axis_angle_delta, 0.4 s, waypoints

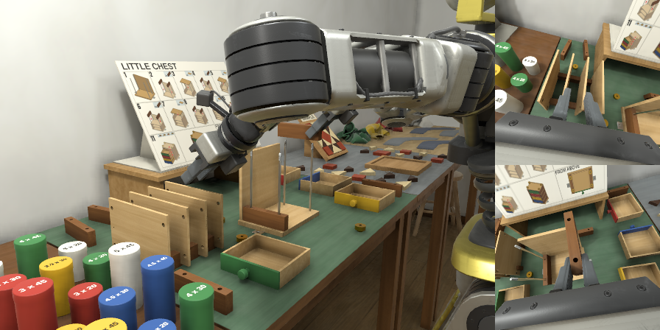R 410 -88 221, 68 0 -73, 1 -100 0, 17. L 458 287 182, 76 1 -65, 1 -100 0, 26. Base. Camera -81 825 383, 59 -77 -23, -79 -61 0

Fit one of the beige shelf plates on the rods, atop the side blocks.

right position: 0.0 0.1 -0.1; gripper: 0.0
left position: 8.3 2.9 -1.4; rotation: -0.02 1.00 -0.01 14.6
base: 0.0 0.0 0.0
